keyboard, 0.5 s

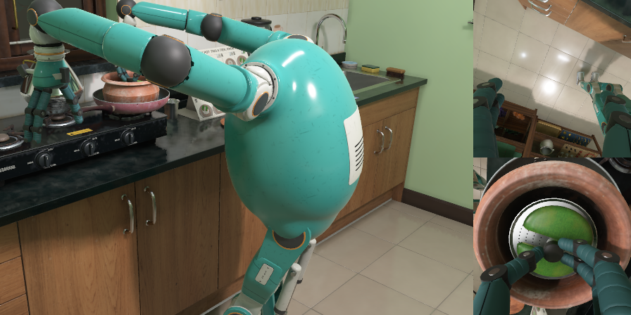R -364 419 1853, 0 100 0, -91 0 42, 18, tips 0 -19 145, 12 16 146, -12 18 146. L -383 362 1107, 0 100 0, 39 0 92, 126, tips 0 75 145, 12 -74 147, -12 -74 147. Base. Camera 661, 1 36 93, 100 -3 0

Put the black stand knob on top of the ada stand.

R> a1 e60 x15
